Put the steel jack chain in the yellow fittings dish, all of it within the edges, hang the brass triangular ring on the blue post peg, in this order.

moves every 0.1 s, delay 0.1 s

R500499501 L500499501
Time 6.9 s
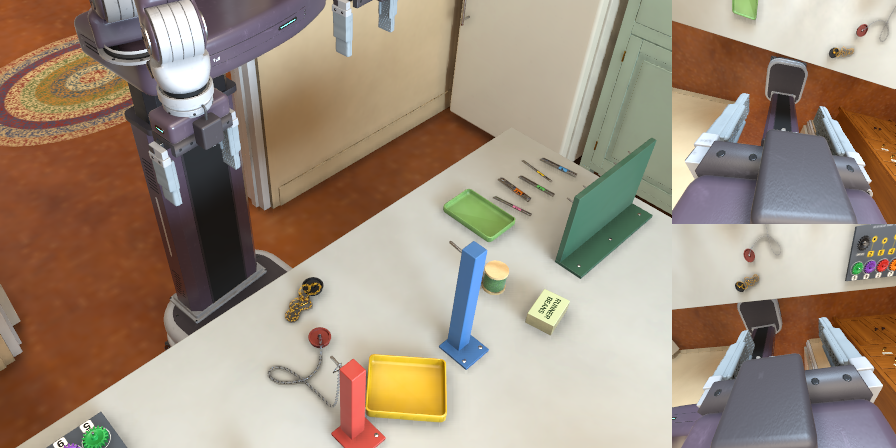C544 R449663439500600501430501428094e428557485 L508652514500600501430500429094e488549562

R502501500
R506504497
R513509490499500499500
R521514483498501498500
R528519478498501498500
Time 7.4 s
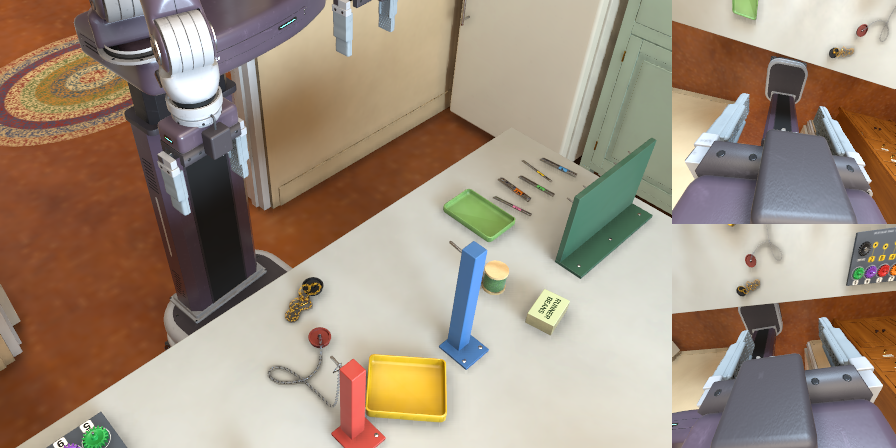C544 R453666436501600500430501429094e430559482 L508652514500600501430500429094e488549562

R532522475497501498500
R535523474497501498500
R535524473497501497500 L499500502
R535524473497501497500
R535524473497501497500 L499499502
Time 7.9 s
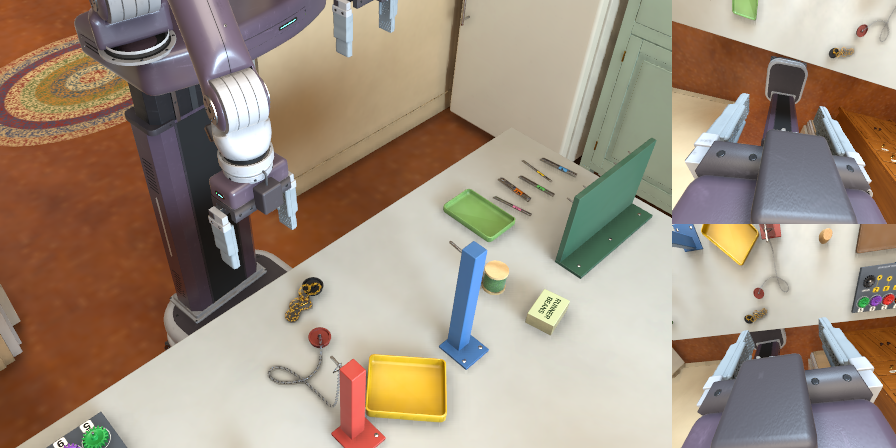C544 R471679421504600497428501430094e441572469 L508652514500600501430500429094e488549562

R535524473497501497500
R535525472496501497488
R532529475496501497500
R526535479497501497480
R518538485497501497500
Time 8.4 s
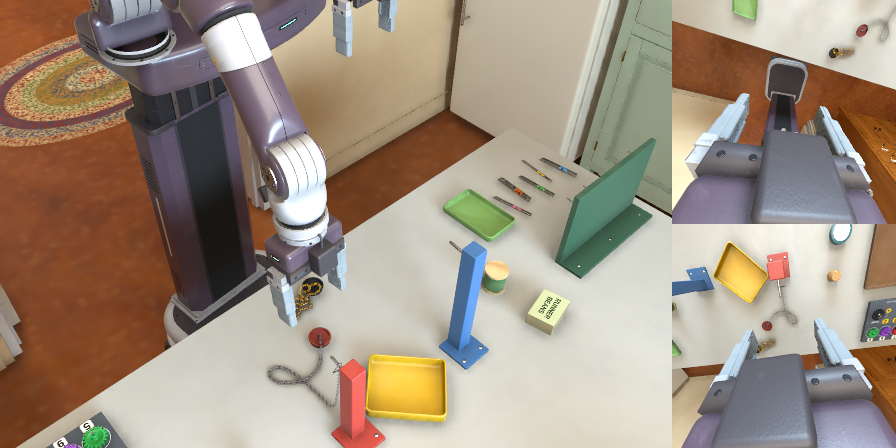C544 R488694406507599493427500432068e453592458 L508652514500600501430500429094e488549563

R511538491497500498495
R506531495497500498500
R503520499
R501510500
hold
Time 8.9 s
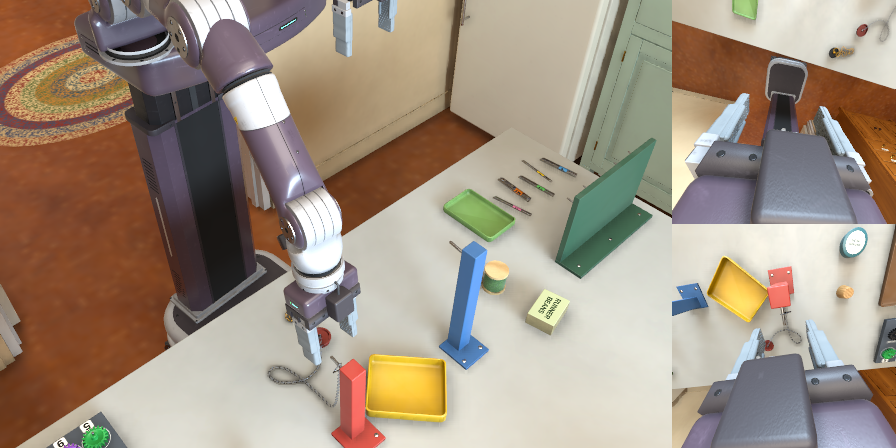C544 R493711402509599490427500432060e457609454 L508652514500600501430500429094e488549563

hold
hold
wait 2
R500497502
hold
hold
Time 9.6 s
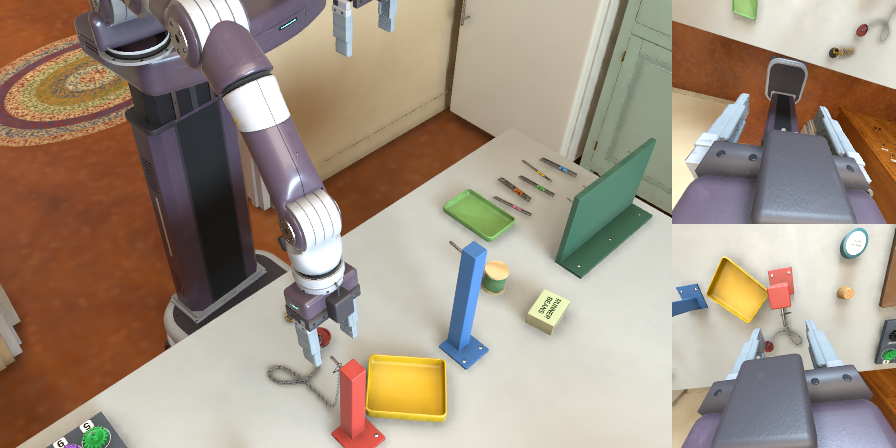C544 R493711402510599490427500432060e457610454 L508652514500600501430500429094e488549562

R499500501500500500492
R500504499
R501509498500501500485
R502515496
R502519495500501500495
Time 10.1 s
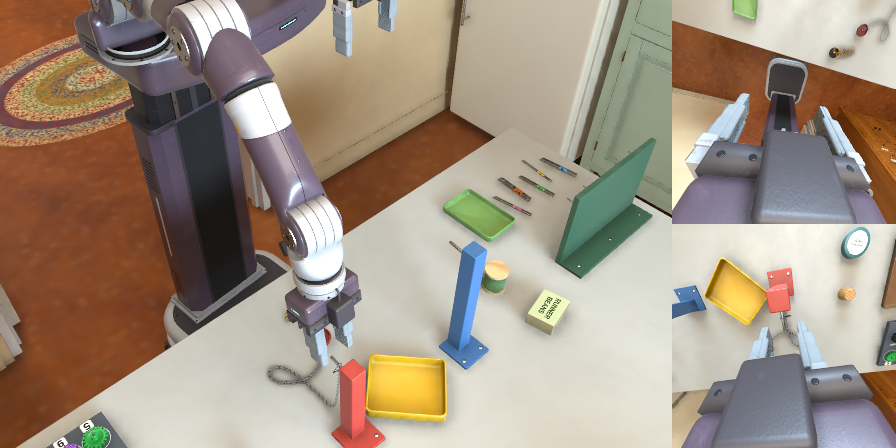C544 R493714401509599490426500433037e457612453 L508652514500600501430500429094e488549562

R502517495
R502512497
R501509499
R501506500
R500503500
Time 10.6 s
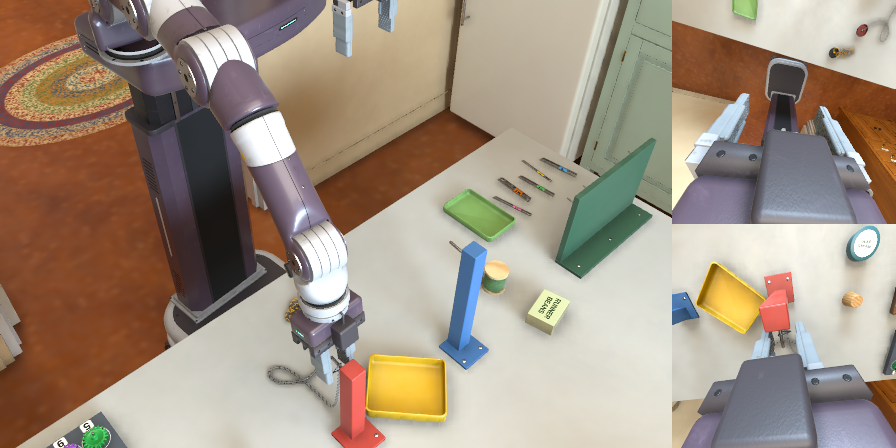C544 R494722399509599490426500433032e458623452 L508652514500600501430500429094e488549563

R500500501500500500497
hold
R500499502500500500484
hold
R499499502500500500494
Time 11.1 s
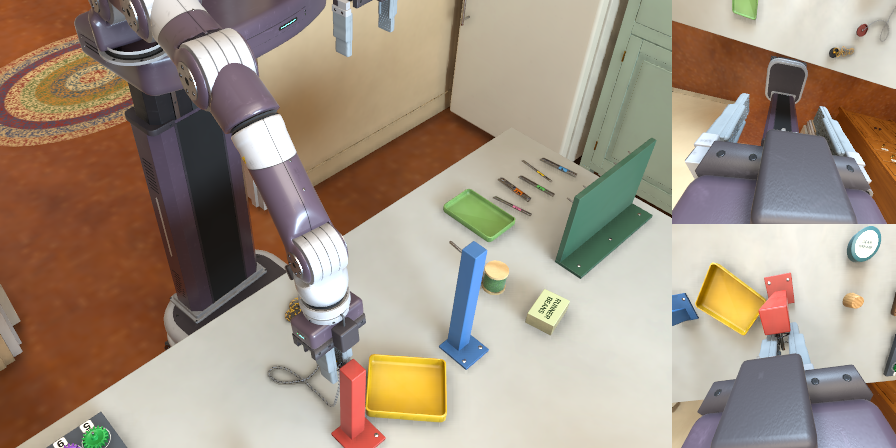C544 R494723399509599490426500433017e458624452 L508652514500600501430500429094e488549563

hold
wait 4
R500500502
hold
hold
R497498505
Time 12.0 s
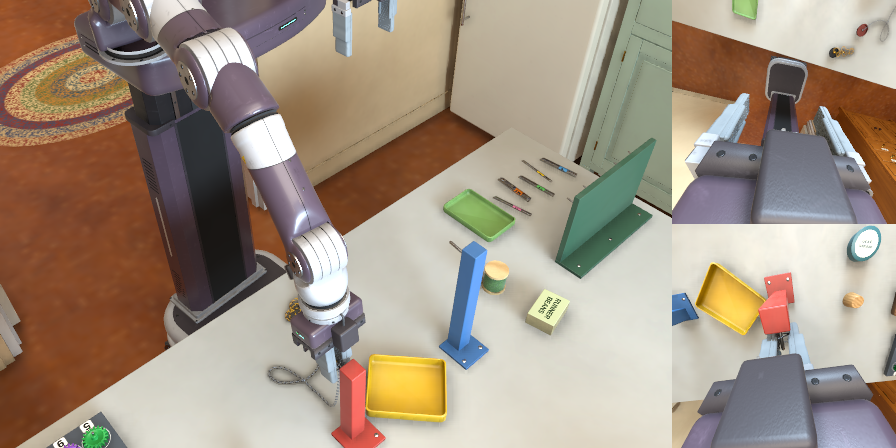C544 R494723399509599490426500433017e458624452 L508652514500600501430500429094e488549563

R494497508
R490496512
R486495516
R483494519
R483492521500500500500
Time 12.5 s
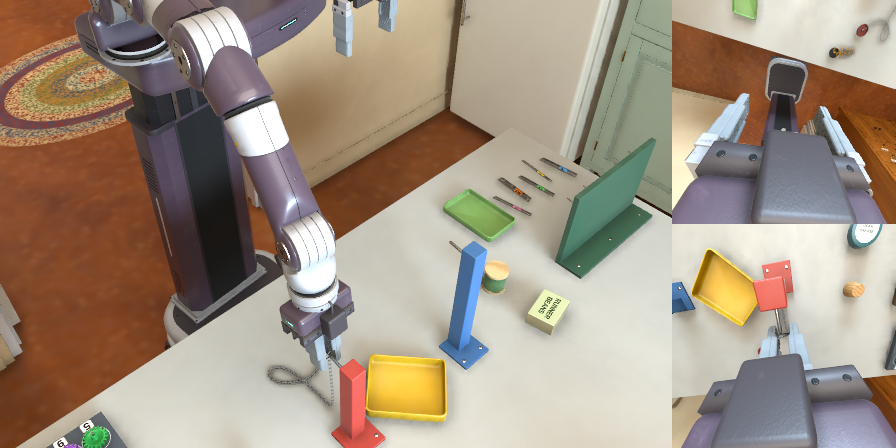C544 R490721404509599490426500433017e457617452 L508652514500600501430500429094e488549563

R487480525497499497500
R493467529494499494500
R498458531492498492500
R502454532492498491500
R502452531492498490500
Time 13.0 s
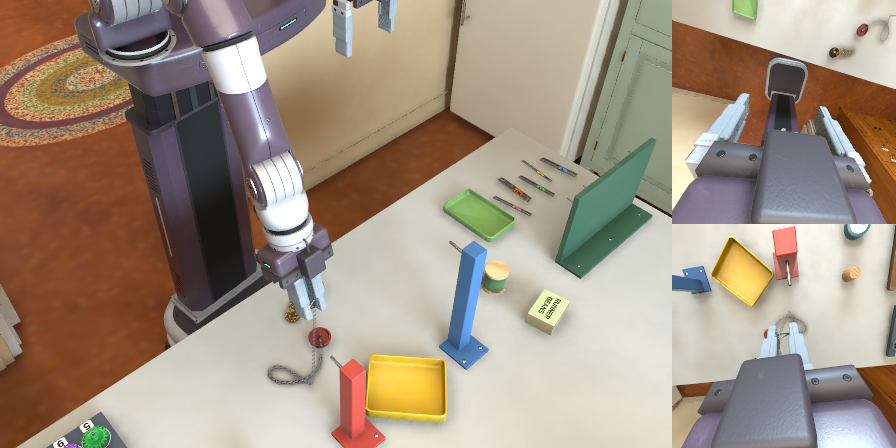C544 R485706418519596479427500432017e453595461 L508652514500600501430500429094e488549562

R502451529491498490500
R502452528491498491500
R501451527491498491500
R501450523492498491500
R502448519493499492500
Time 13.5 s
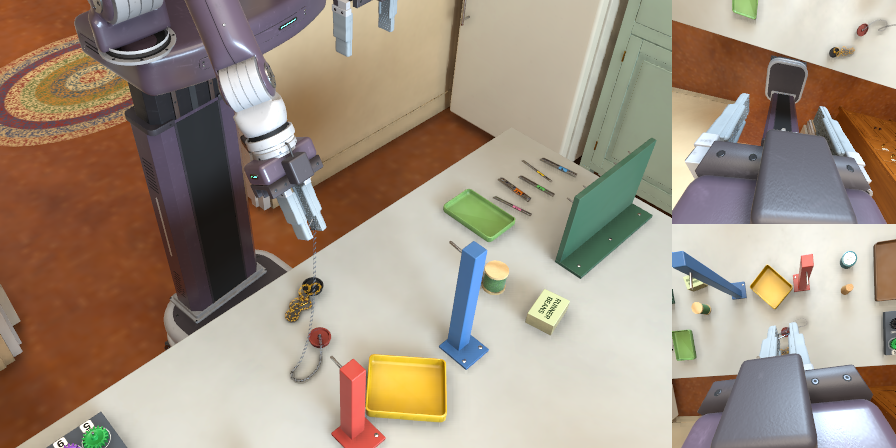C544 R486680433535586463429499430017e439578486 L508652514499600501430500429094e488549562

R502447514496499495500
R501448510
R501452506
R502457502
R501459501
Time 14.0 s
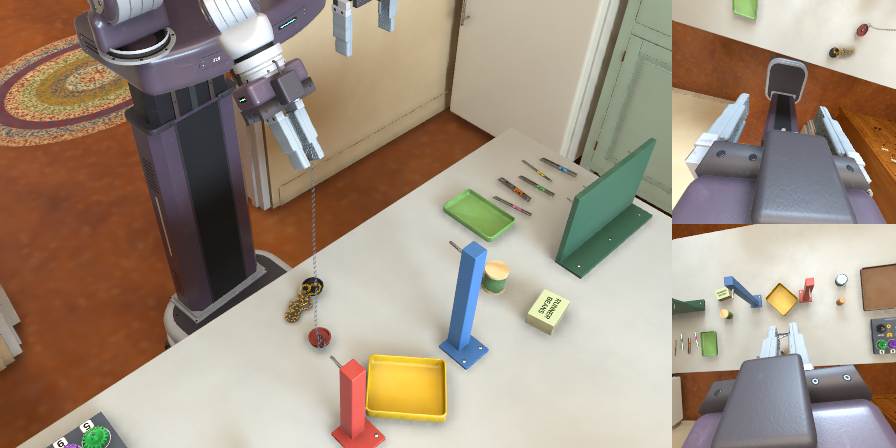C544 R487653439541582459430500429017e430559499 L508652514500600501430500429094e488549562

R500458501
R499458501
R499468500
R499480500
hold
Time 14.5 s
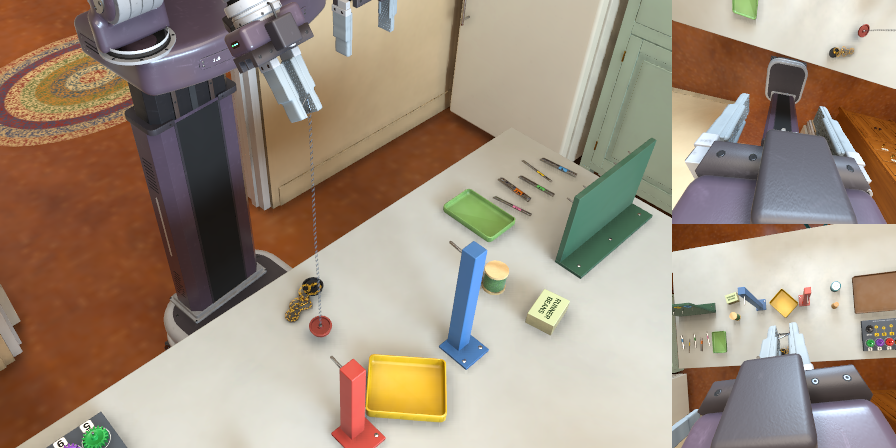C544 R487635439541582460430500429017e424548504 L508652514500600501430500429094e488549562

R501497500
hold
hold
hold
hold
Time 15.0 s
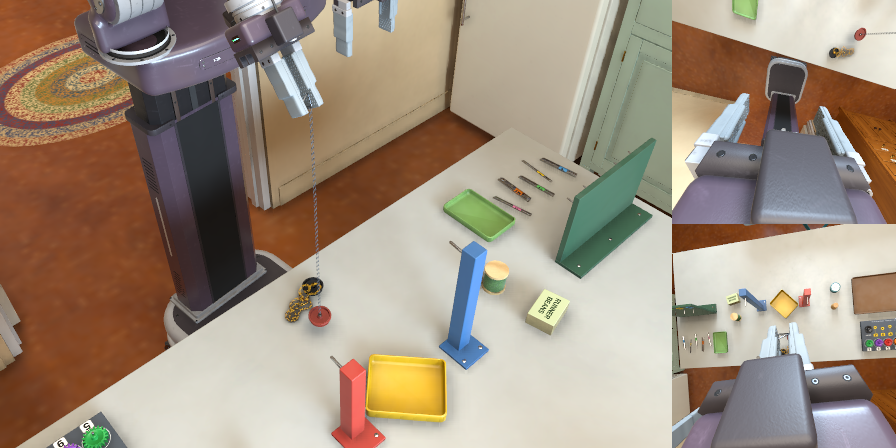C544 R487634438541582460430500429017e424548505 L508652514500600501430500429094e488549562

hold
hold
hold
hold
hold
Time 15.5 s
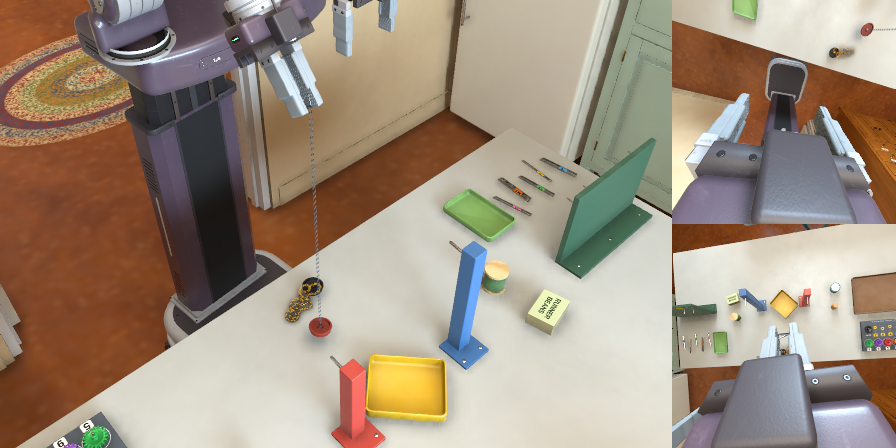C544 R487634439541582460430500429017e424548505 L508652514500600501430500429094e488549562

hold
hold
hold
hold
hold
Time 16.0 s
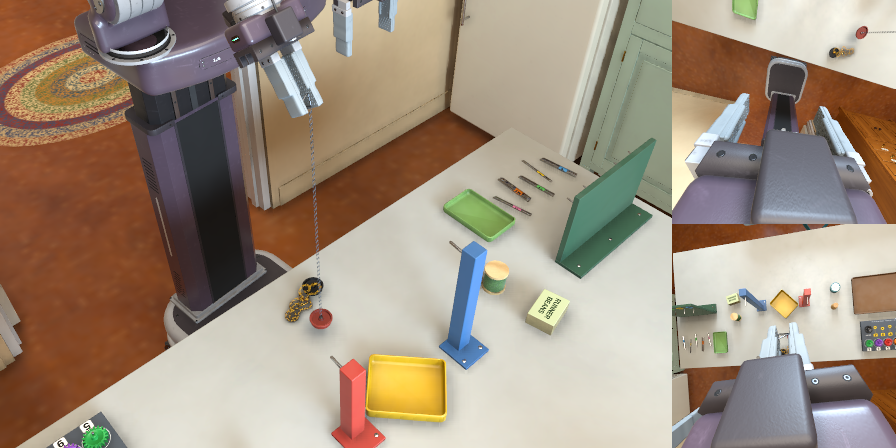C544 R487634439541582460430500429017e424548505 L508652514500600501430500429094e488549562

hold
hold
hold
hold
hold
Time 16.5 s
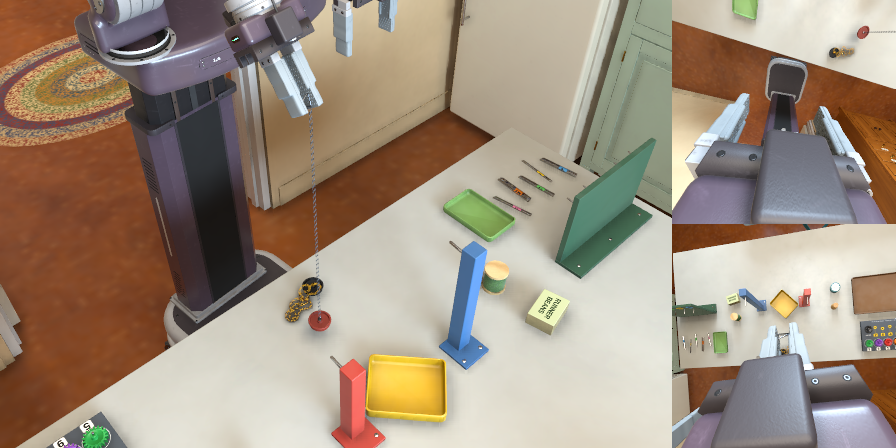C544 R487634439541582460430500429017e424548505 L508652514500600501430500429094e488549562

hold
hold
hold
hold
hold
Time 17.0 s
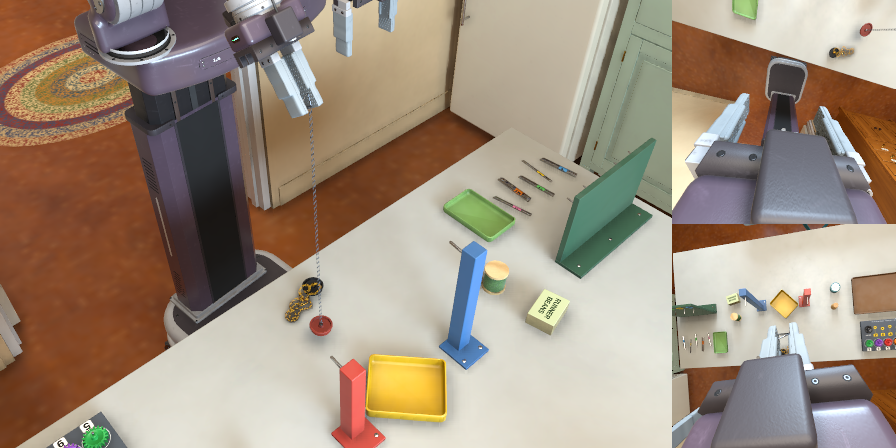C544 R487634439541582460430500429017e424548505 L508652514500600501430500429094e488549562

hold
hold
hold
hold
hold
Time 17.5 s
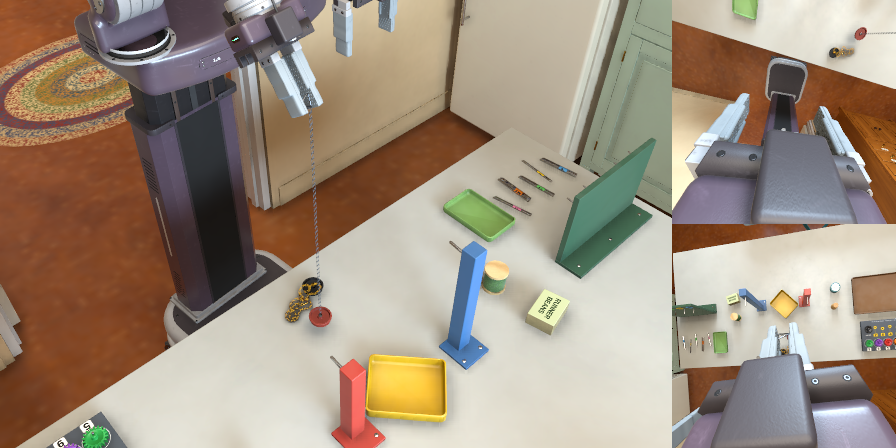C544 R487634439541582460430500429017e424548505 L508652514500600501430500429094e488549562

hold
hold
hold
hold
hold
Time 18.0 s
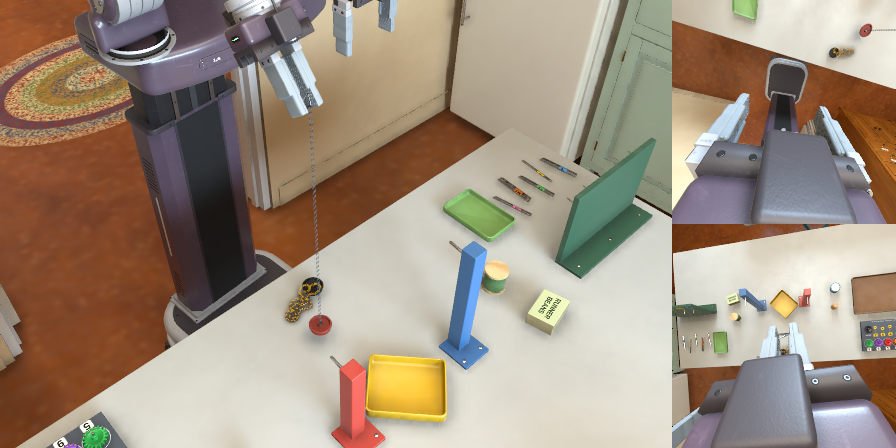C544 R487634439541582460430500429017e424548505 L508652514500600501430500429094e488549562

hold
hold
hold
hold
hold
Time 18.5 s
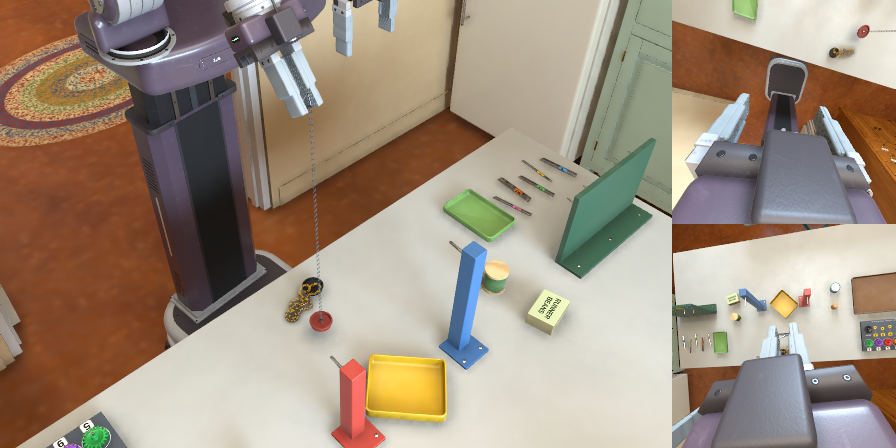C544 R487634439541582460430500429017e424548505 L508652514500600501430500429094e488549562

hold
hold
hold
hold
hold
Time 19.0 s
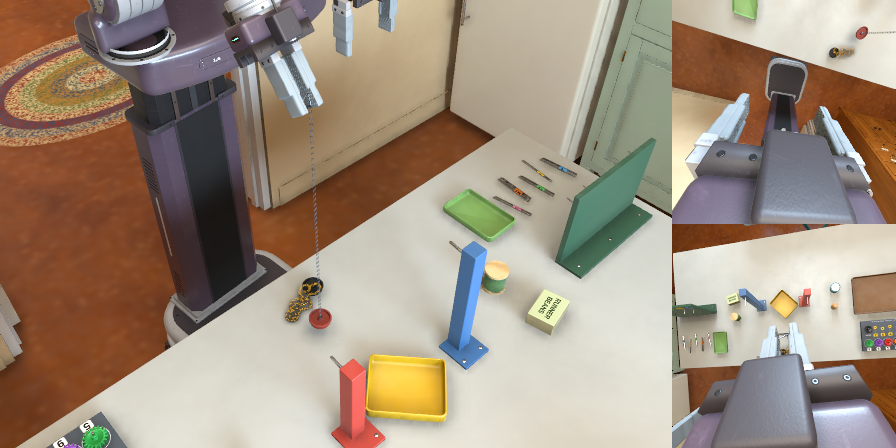C544 R487634439541582460430500429017e424548505 L508652514500600501430500429094e488549562

hold
hold
hold
hold
hold
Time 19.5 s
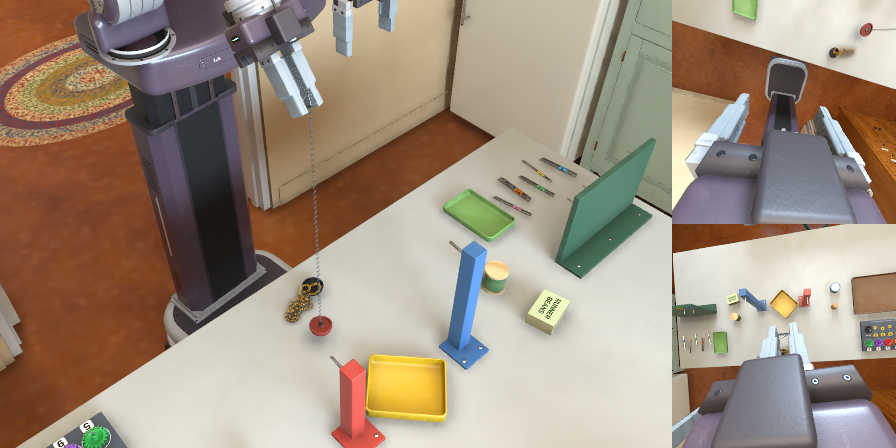C544 R487634439541582460430500429017e424548505 L508652514500600501430500429094e488549562

hold
hold
hold
hold
hold
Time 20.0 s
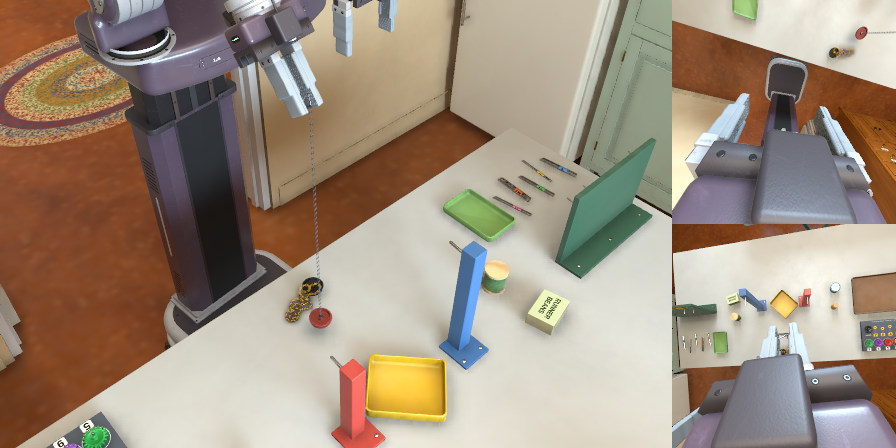C544 R487634439541582460430500429017e424548505 L508652514500600501430500429094e488549562

hold
R503499499
R507498496
R513498492
R518499489499500500500
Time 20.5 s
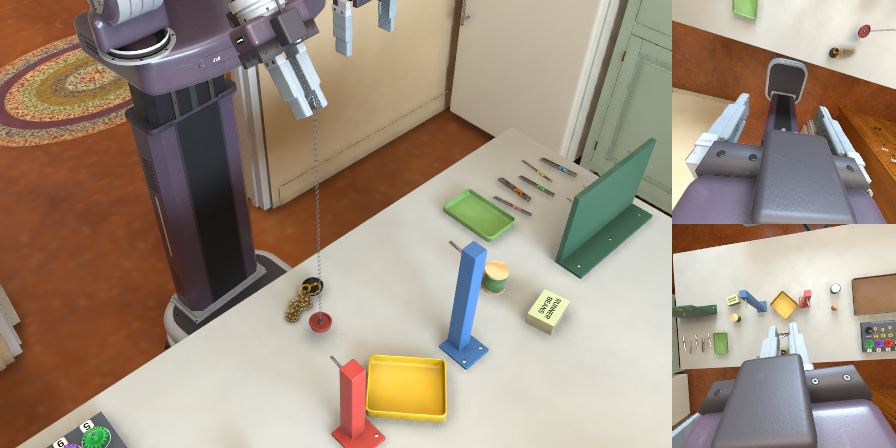C544 R489633437541582460430500429017e425548504 L508652514500600501430500429094e488549562

R522499487
R524498486
R525498485
R526498485
R528498483
